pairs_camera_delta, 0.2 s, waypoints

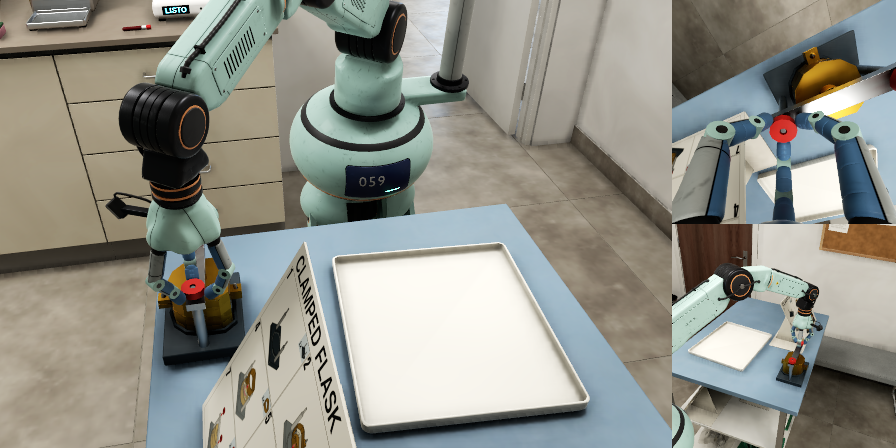R -194 84 828, -2 79 61, 69 -43 58, 30, tips 0 -23 147, 20 12 147, -20 12 146. Base. Camera 693, -1 -81 -59

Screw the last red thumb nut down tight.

position x=+0 y=+0 z=+0 rotation rx=+0.3 ry=+21.9 rz=+16.4 grip=-6 thumb thumb_x=+0 thumb_y=+0 thumb_z=+0 index index_x=-4 index_y=-3 index_z=+0 middle middle_x=+4 middle_y=-2 middle_z=+0 | base forward=+0 left=+0 turn_left=+0.0
